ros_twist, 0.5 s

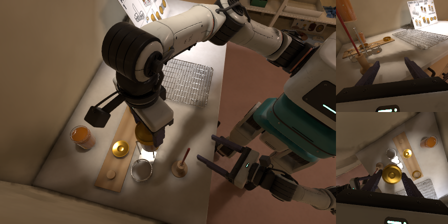R 572 -342 1197, -1 1 -100, -9 -100 -1, 72. L 401 -212 968, 11 -92 -38, -99 -12 0, 92. Base. Camera 671 -191 1621, -36 -32 -88, -71 70 4

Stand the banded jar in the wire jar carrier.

right_twist: {linear: {x: 0.035, y: 0.007, z: -0.153}, angular: {x: 0.00, y: 0.00, z: 0.22}}
right_gripper: {position: 0.064}
left_twist: {linear: {x: 0.000, y: 0.000, z: 0.000}, angular: {x: 0.00, y: 0.00, z: 0.00}}
left_gripper: {position: 0.092}
cmd_vel: {linear: {x: 0.000, y: 0.000}, angular: {z: 0.002}}
